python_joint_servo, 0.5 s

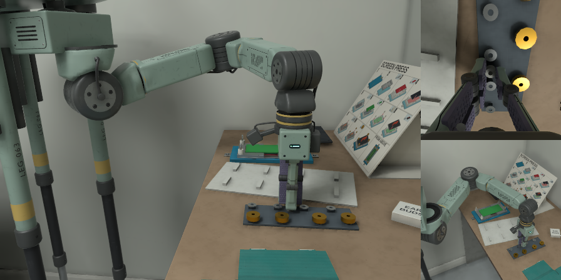R joints -55 102 90 113 78 85 111, 680 -13 31, 0 0 -100, 21 -98 0, 13. Torso joints 605. Base. Camera 762 -627 339, -36 89 -29, 93 36 -4
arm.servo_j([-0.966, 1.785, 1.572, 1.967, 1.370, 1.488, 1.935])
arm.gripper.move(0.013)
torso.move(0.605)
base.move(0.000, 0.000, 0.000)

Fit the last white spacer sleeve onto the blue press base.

arm.servo_j([-1.091, 1.806, 1.525, 1.958, 1.333, 1.524, 2.003])
arm.gripper.move(0.008)
